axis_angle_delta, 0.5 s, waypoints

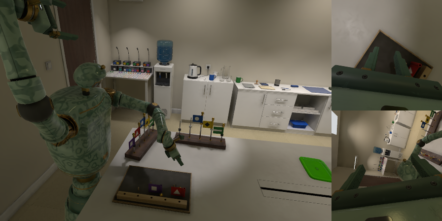R 208 -246 894, 25 95 -21, 46 -31 -84, 110. L 597 65 146, 45 22 -87, 43 -90 0, 37. Base. Camera 685 -914 901, -17 90 -40, 98 20 3

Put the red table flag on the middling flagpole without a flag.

left position: 2.4 -11.8 -3.0; rotation: 0.03 -0.09 -1.00 19.9
base: 0.0 0.0 0.0
